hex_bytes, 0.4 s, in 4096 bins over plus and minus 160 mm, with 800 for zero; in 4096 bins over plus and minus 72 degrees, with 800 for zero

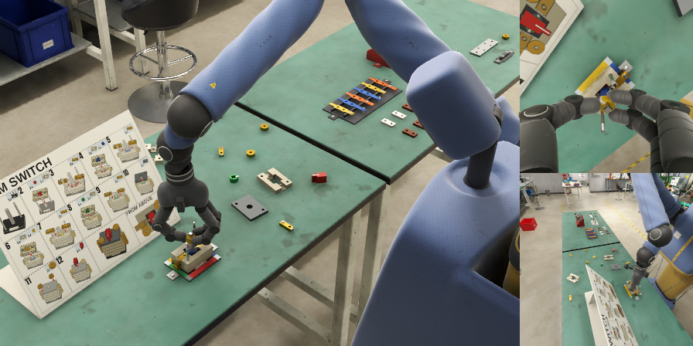R -159 1165 1241, 6 100 -2, 100 -6 -3, 10, tips 0 -19 158, 15 13 160, -15 14 160. Base. Camera 1236, 0 62 79, 100 0 0

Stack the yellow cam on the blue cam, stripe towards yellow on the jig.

7F77F8880800800800FFF800800800800800800800800800800800800
